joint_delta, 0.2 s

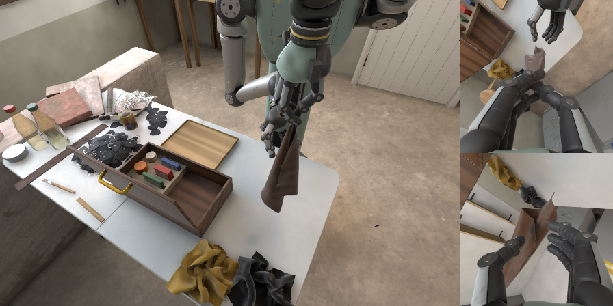R joints 3 4 -62 133 82 -45 -171, 483 -19 184, 90 13 -42, -36 76 -54, 37, tips 0 -28 145, 23 26 147, 0 27 146, -23 26 147. L joints 138 -4 -125 71 -73 56 87, 562 -5 407, 1 0 -100, -34 94 -1, 0, tips 0 5 144, 23 5 144, 0 -11 149, -23 1 145. Torso joints 683. Base. Camera 978 -32 729, -65 -18 -74, -22 97 -4

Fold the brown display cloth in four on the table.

R494499525490465489519501t500500500i500500500m500500500r500501500 Lt500491496i500500500m500513495r500500500 B500500500
